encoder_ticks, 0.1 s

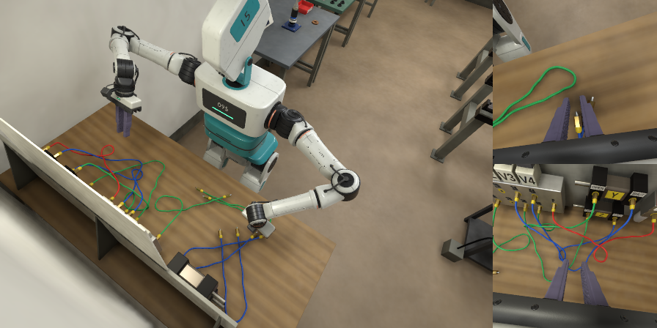R joints 129 74 -104 130 -84 90 55, 401 -300 240, 35 0 -94, 0 -100 0, 26. L joints 103 66 -122 114 -84 82 -145, 327 338 19, -27 5 -96, 18 98 0, 22. Torso joints 330. Base. Camera 767 444 1095, -51 -26 -82, -56 83 9
3512,2891,867,3525,1092,3068,2676,26,3220,2797,655,3344,1091,2981,394,22,330,0,0,2048

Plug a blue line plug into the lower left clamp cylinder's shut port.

3513,2891,867,3525,1092,3068,2676,26,3216,2793,655,3340,1090,2976,394,25,330,0,0,2048
